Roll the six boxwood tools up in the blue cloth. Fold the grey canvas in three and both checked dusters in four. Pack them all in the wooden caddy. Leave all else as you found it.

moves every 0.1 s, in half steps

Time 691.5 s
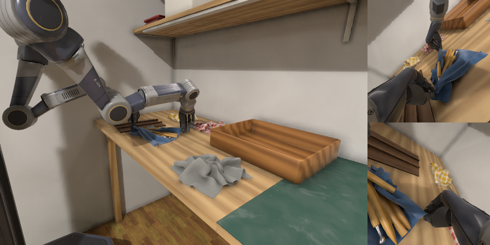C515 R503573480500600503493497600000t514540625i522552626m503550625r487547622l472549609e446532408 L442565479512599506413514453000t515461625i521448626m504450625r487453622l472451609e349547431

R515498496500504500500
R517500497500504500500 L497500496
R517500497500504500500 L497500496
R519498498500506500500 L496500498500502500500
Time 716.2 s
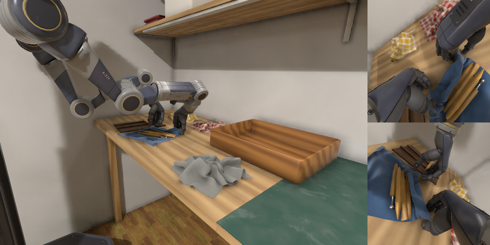C515 R499575479498600502447497585030t515524625i521569626m504569625r487571622l472572609e456524412 L466570490478594474440466428035t515478624i521428625m504428625r488428622l472426609e392543463

R498502499
Rt500499500
hold
Rt500506500i500495500m500496500r500496500l500496500 Lt500495500i500504500m500504500r500505500l500505500
Ri500494500m500495500r500495500l500495500 L499498497t500494500i500505500m500505500l500506500
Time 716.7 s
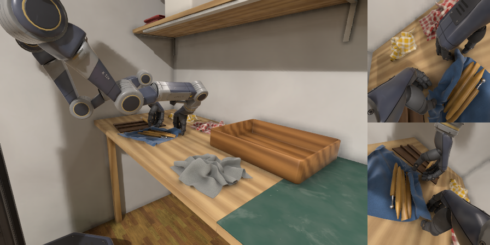C515 R499575479499600502447498585030t515524625i521569626m504569625r487570622l472572609e456524412 L465571490478594474440466428034t515478624i521428625m504428625r488428622l472426609e392543463

Ri500494500m500495500r500495500l500495500 L497496496i500505500m500505500r500506500
Rt500507500i500494500m500495500r500495500l500495500 L495496496t500496500i500505500m500505500r500506500l501505500
Rt500507500i500494500m500495500r500495500l500495500 L495498496t500496500i500505500m500505500r500506500l501505500
Rt500507499i500494500m500495500r500495500l500495500 L495498496t500496500i500505500m500505500r500506500l500505500
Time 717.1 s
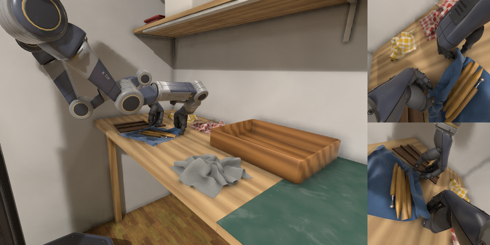C515 R499575478499600502447498585017t515529625i521561626m504562625r487563622l472565609e456524412 L465570489478594474440466428020t515471624i521436625m504436625r488437622l473434609e391543462

Rt500508499i500493500m500495500r500495500l500495500 L495498496t500496500i500505500m500505500r500506500l500505500
Rt500508499i500493500m500495500r500495500l500495500 L497498496t500496500i500505500m500505500r500506500l500505500
Ri500493500m500495500r500495500l500495500 L497498496t500496500i500505500m500505500r500506500l500505500
Rt500506500i500493499m500494500r500495500l500495500 L495496496t500496500i500505500m500505500r500506500l500505500
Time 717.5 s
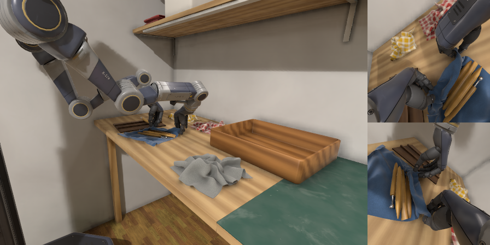C515 R499575479499600502447498585003t515537625i521553626m504556626r487557622l472559609e456524412 L465570489478594474440466428009t515466624i521442626m504442625r488444622l472440609e391544462

Rt500506500i500494498m500494500r500495500l500495500 L495496496t500496500i500506500m500505500r500506500l500505500
Rt500506500m500494500r500495500l500495500 L497498496t500495500i500506500m500505500r500506500l500505500
Rt500509499m500494499r500494500l500494500 L497498496t500495500i500506500m500505500r500505499l500505500
Rt501517494i499491497m500496498r500494500l500495500 L497498496t500495500i500506499m500506500l500505500
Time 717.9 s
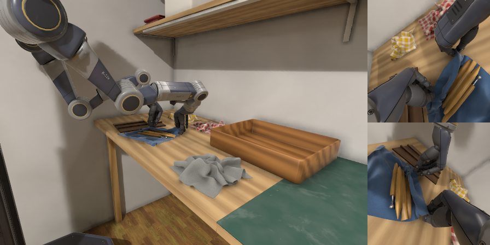C515 R499575479499600502447497585000t515538626i522551626m504551626r487552622l472553609e456524412 L464569488478594474440466428000t515462625i521447626m504447626r488450622l472446609e391544462

Rt503530487i498483493m500493496 L497498496t500494500i500506498m500506499l500505500
Rt505540479i497477489m501491494 L496498498t500493499r500501500
Lt500493499
Rt506538480 Lt501491497i499504499m500502499
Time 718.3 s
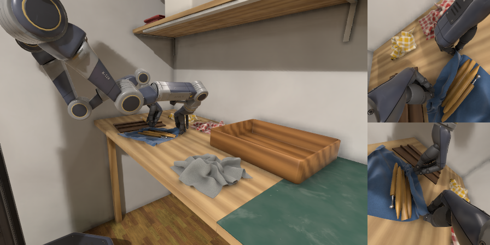C515 R499575479499600502447498585000t514540625i520551626m504549625r487546622l472549609e456524412 L464569488478594474440466428000t514459625i522450625m504452626r488453621l472451609e390544462

Lt503478491i498512495m501506497
Lt505467483i497519492m501509495
Lt505466481i497521490m501510494
hold
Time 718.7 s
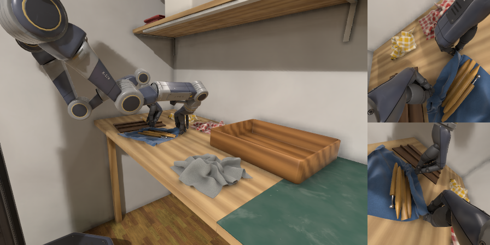C515 R499575479499600502447497585000t515540625i521551626m505549625r487546622l472549609e456524412 L464569488478594474440466428000t513454623i522451625m504452625r488453621l472451609e390544462

Lt506468482m502510494
hold
R497500496500502500500 L500498500500502500500
R501498494500508500500 L502494501503504499500m503510495
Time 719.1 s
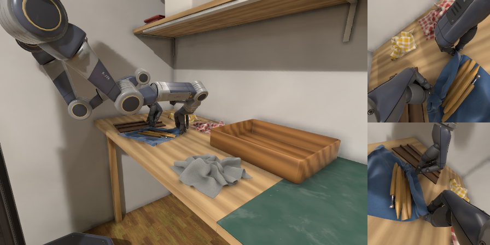C515 R499575478499600502448498585000t515541625i521551626m505549625r487546622l472549609e456524412 L464569488478594474439466428000t513452623i522451625m502452625r488453621l472451609e390544462

R507496490500514500500 L505490503504508495500
R512492488502520501500 L506488505505510494500
R512490488502522501500 L506488505507510495500
R512490488500522500500 L506488505507512495500m502511494
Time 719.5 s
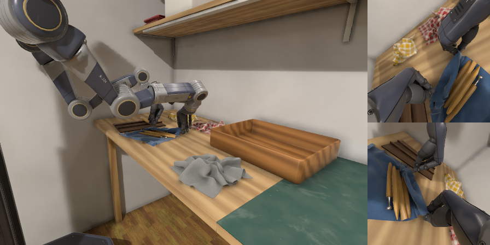C515 R501574476499600503459497591000t515541625i521551626m505549625r487546622l472549609e453528410 L465567489480596479434471431000t513452623i522451625m503452626r488453621l472451609e390544462

R512492488500522500500 L506488505505512494500
R510494489500518500500e488504501 L506490505504508495500t502505502i499498501m501498500r500496500l501496500
R505494494500512500500 L504494502504504497500
R502496496 L502496501i499500500
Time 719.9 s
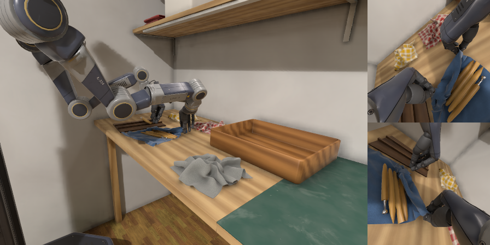C515 R504572475499600503472497596000t515541625i521551626m505549625r487546622l472549609e450529410 L467565490482597484428476435000t514454624i521447626m504450626r488450621l473448609e390544463

Lt501497498i500505498m500500499
L498498499t501498498i500505498
Lt501500499i500503499m499500500
hold
hold
